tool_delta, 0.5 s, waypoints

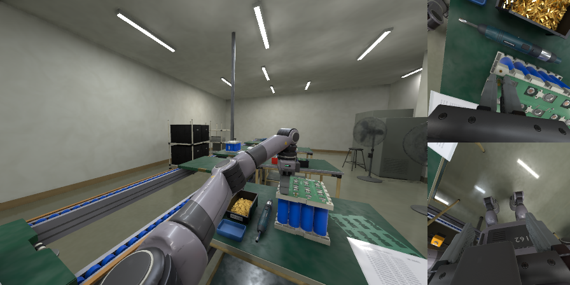R 263 48 11, 0 100 0, 30 0 -95, 94. L 275 243 537, -1 100 1, 32 0 95, 12. Camera 407, 0 11 99, 100 0 0

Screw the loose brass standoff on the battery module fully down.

L500500500500500500488
